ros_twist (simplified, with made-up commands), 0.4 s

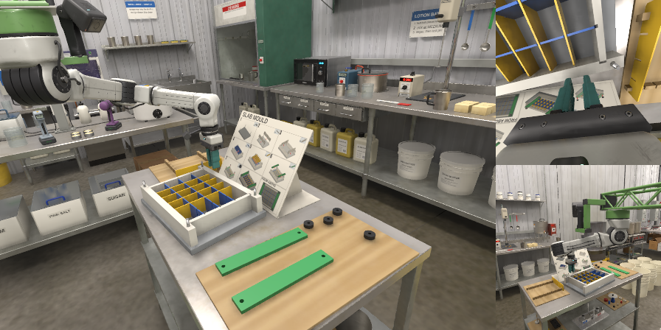R 786 55 106, 0 0 -100, -5 100 0, 21. Base. Camera 385 -888 526, 46 79 -39, 85 -53 -7

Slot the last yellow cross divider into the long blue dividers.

twist: {linear: {x: 0.043, y: 0.210, z: -0.001}, angular: {x: 0.00, y: 0.00, z: -0.10}}
gripper: {position: 0.021}
cmd_vel: {linear: {x: 0.000, y: 0.000}, angular: {z: 0.000}}
